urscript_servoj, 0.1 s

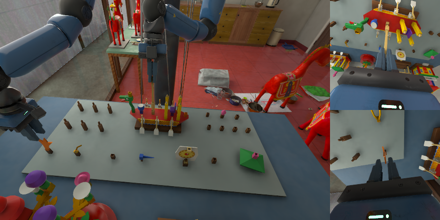R joints 18 34 47 -3 -80 73, 596 -392 137, 0 -5 -100, 100 0 0, 20. L joints -46 -2 117 -15 -101 41, 387 -19 256, 34 0 -94, -1 100 0, 6. Torso joints 841. Base. Camera 869 53 560, -72 -3 -69, -7 100 4
servoj([0.3081, 0.5915, 0.8282, -0.0524, -1.4039, 1.2702]) # right
rq_move(201) # right
servoj([-0.7976, -0.0267, 2.0463, -0.2567, -1.7663, 0.7225]) # left
rq_move(238) # left
set_torso([0.841])
set_base([0.000, 0.000, 0.0000])

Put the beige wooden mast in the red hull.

servoj([0.3081, 0.5929, 0.8250, -0.0523, -1.4025, 1.2701]) # right
servoj([-0.8005, -0.0315, 2.0269, -0.2570, -1.7440, 0.7334]) # left
rq_move(254) # left
set_base([0.000, 0.000, -0.0002])
